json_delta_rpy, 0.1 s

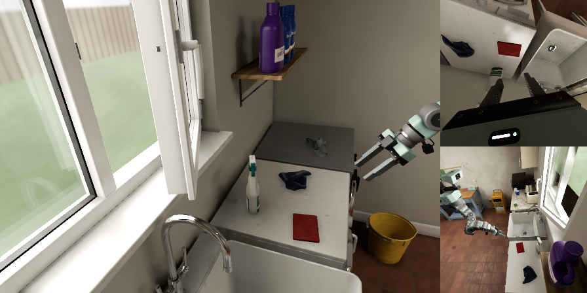R 659 -282 1172, 62 10 -78, -43 88 -22, 55. Base. Camera 761 612 1694, 38 -80 -46, -92 -39 -6

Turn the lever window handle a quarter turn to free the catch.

{"arm": {"position": {"x": 4.7, "y": 7.1, "z": 25.9}, "rotation": {"roll": 1.7, "pitch": -3.8, "yaw": -0.2}}}
